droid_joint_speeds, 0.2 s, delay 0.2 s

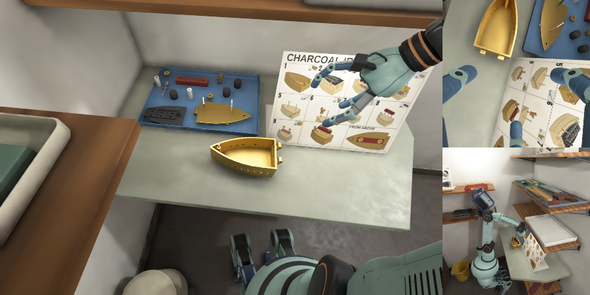R joints 36 -8 111 35 74 -23, 345 -94 260, 23 40 -89, 91 -42 4, 98, tips 0 -61 147, 48 27 147, -48 27 147. Torso joints 162. Base. Head -7 59. Camera 48 203 597, 51 -6 -86, -11 -99 0

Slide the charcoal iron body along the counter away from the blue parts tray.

[-1.02, -0.21, 0.79, -1.17, -1.28, 1.93, 0.52, 0.000, 0.024, 0.000, -0.027, -0.016, 0.000, 0.027, -0.014, 0.000, 0.000, 0.000, 0.000, 0.00, 0.00, 0.00]
